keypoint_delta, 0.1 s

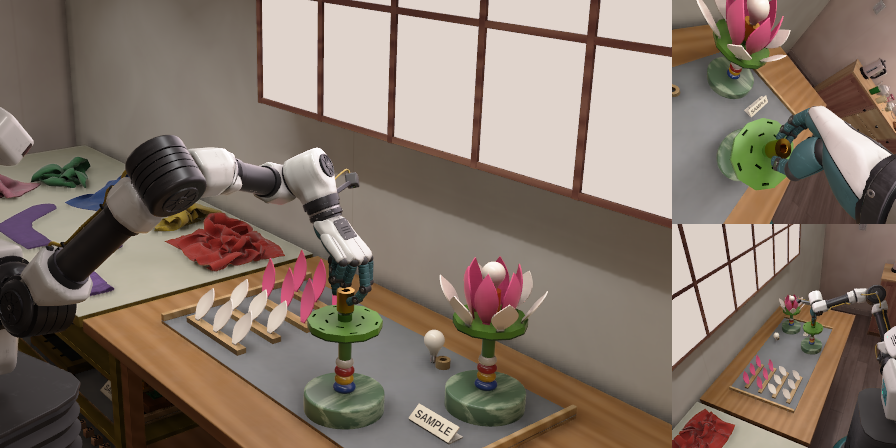R 25 676 1564, -13 99 4, 76 12 -64, 24, tips 16 27 124, 24 66 125, 6 65 125, -10 43 56, -22 42 51. Base. Camera 915, 0 33 94, 100 -1 0

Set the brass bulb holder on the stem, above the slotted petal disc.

R498500497520502502487498511t501518495i499491497m500489496r500500500l501499501 B500500500
